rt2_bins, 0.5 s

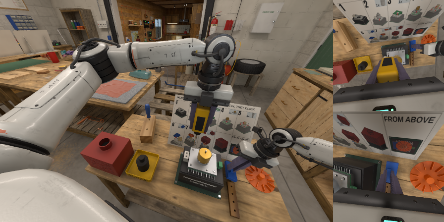R 513 -112 42, -6 28 -96, 19 -94 -29, 13. L 464 75 273, 0 -1 -100, 20 -98 1, 42. Base. Camera 146 42 575, 70 38 -61, 47 -88 0

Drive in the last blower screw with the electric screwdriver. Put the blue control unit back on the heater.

0 128 128 128 128 128 128 255 128 128 106 128 128 128 192 128 128 128
